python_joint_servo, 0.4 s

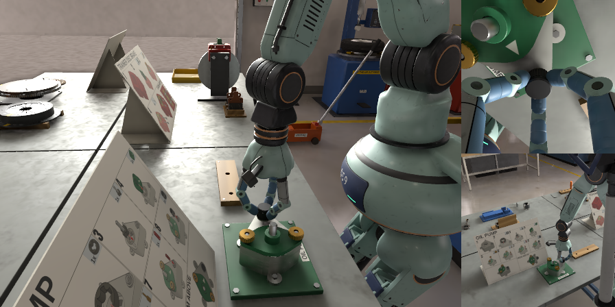R joints -26 25 129 -8 21 92, 319 167 80, -1 0 -100, 52 -85 0, 22, tips 0 -19 146, 17 9 145, -16 10 146. Torso joints 292. Base. Camera 416 678 456, -5 -89 -45, -100 4 2
arm.servo_j([-0.457, 0.429, 2.253, -0.141, 0.362, 1.609])
arm.gripper.move(0.022)
arm.move_thumb(0.000, -0.019, 0.146)
arm.move_index(0.017, 0.009, 0.145)
arm.move_middle(-0.016, 0.010, 0.146)
torso.move(0.292)
base.move(0.000, 0.000, 0.000)

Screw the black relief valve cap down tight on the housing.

arm.servo_j([-0.457, 0.429, 2.250, -0.144, 0.365, 2.035])
arm.gripper.move(0.007)
arm.move_thumb(0.000, 0.004, 0.133)
arm.move_index(-0.011, -0.004, 0.127)
arm.move_middle(0.010, -0.009, 0.126)
